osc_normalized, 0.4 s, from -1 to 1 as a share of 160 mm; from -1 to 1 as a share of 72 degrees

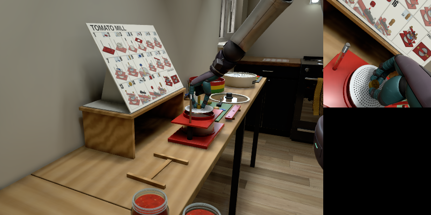R 540 -117 122, 0 0 -100, 100 1 0, 12, tips 15 32 124, 24 59 126, 6 59 125, -10 42 56, -22 42 51. Base. Camera 229 794 395, 44 -85 -29, -89 -46 0

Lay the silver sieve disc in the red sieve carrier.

[-0.009, 0.000, -0.062, 0.012, -0.010, 0.001, 1.00, 0.000, 0.000, 0.000, 0.001, -0.007, -0.001, 0.000, 0.000, 0.000, 0.000, 0.000, 0.000, 0.000, 0.000, 0.000, 0.000, 0.000, 0.000]
